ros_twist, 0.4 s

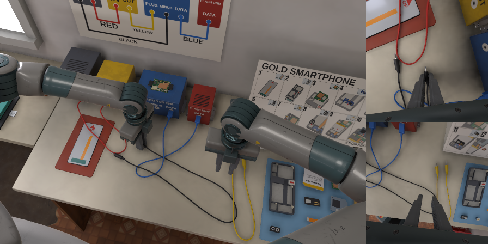R 466 -283 135, 0 0 -100, 0 -100 0, 25. L 543 -1 13, 0 0 -100, 98 -22 0, 11. Base. Camera 62 -233 985, 52 10 -85, 23 -97 2

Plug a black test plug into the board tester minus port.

right_twist: {linear: {x: 0.000, y: 0.000, z: 0.000}, angular: {x: 0.00, y: 0.00, z: 0.00}}
right_gripper: {position: 0.025}
left_twist: {linear: {x: 0.029, y: -0.006, z: 0.095}, angular: {x: 0.00, y: -0.01, z: -0.40}}
left_gripper: {position: 0.000}
cmd_vel: {linear: {x: 0.000, y: 0.000}, angular: {z: 0.000}}
